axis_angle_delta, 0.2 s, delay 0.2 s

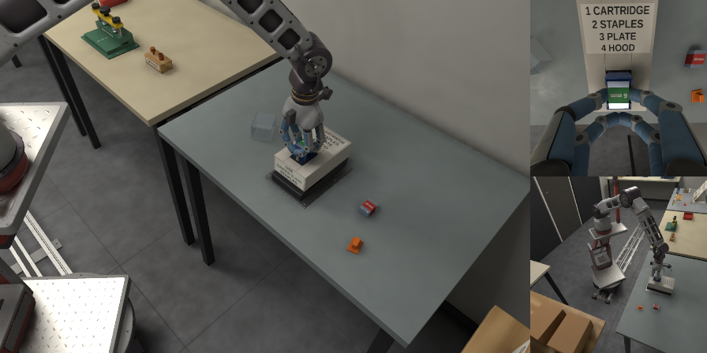R 791 170 134, 0 -1 -100, 68 -73 1, 21, tips 19 -18 146, 18 19 146, -18 5 141, -18 -5 141. Base. Camera 682 -541 829, 2 66 -75, 100 -3 0

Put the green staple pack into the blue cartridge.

position: 0.0 0.0 -1.0; rotation: 0.46 -0.85 0.26 0.1; gripper: 0.7; thumb: 0.0 2.8 -1.4; index: 0.0 -3.9 -2.3; middle: 0.0 -2.3 -1.4; ring: 0.0 2.3 -1.4
base: 0.0 0.0 0.0
